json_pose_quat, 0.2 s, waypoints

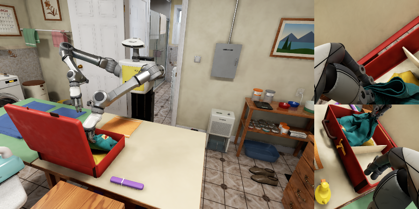R 577 -209 985, 0 0 -100, 79 61 0, 85, tips 10 0 134, 25 102 136, 7 102 135, -11 43 71. L 842 88 957, 0 1 -100, -100 2 0, 0, tips 16 -37 135, 26 -52 135, 7 -52 136, -11 -51 132. Base. Camera 1431 632 1497, -88 -27 -40, -31 95 4
{"right": {"position": [0.577, -0.209, 0.985], "rotation": [0.001, -0.441, -0.897, -0.001], "gripper": 0.085, "thumb": [0.010, 0.000, 0.134], "index": [0.025, 0.102, 0.136], "middle": [0.007, 0.102, 0.135], "ring": [-0.011, 0.043, 0.071]}, "left": {"position": [0.842, 0.088, 0.957], "rotation": [0.002, -0.700, 0.714, 0.002], "gripper": 0.000, "thumb": [0.016, -0.037, 0.135], "index": [0.026, -0.052, 0.135], "middle": [0.007, -0.052, 0.136], "ring": [-0.011, -0.051, 0.132]}, "base": [0.000, 0.000, 0.000]}

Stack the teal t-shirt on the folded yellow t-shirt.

{"right": {"rotation": [0.001, -0.441, -0.897, 0.000], "index": [0.026, 0.102, 0.136], "middle": [0.007, 0.102, 0.136], "ring": [-0.011, 0.043, 0.072]}, "left": {"position": [0.848, 0.087, 0.950], "thumb": [0.019, -0.061, 0.126], "index": [0.022, -0.041, 0.131], "middle": [0.006, -0.045, 0.133]}}
